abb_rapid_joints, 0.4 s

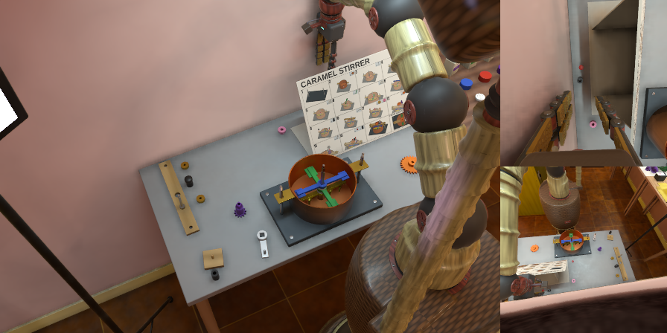R joints 24 44 18 56 0 61 79, 731 -307 1028, 1 0 -100, -98 22 0, 43. Torso joints 313. Camera -149 565 2067, 52 -31 -79, -59 -81 -7
MoveAbsJ [23.8,44.4,18.0,56.1,0.4,60.9,78.5], vmax, fine, tool0;
g_MoveTo 43.2;
Set_torso [312.8];

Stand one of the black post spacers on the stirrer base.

MoveAbsJ [23.7,45.3,17.9,55.6,0.1,61.1,78.9], vmax, fine, tool0;
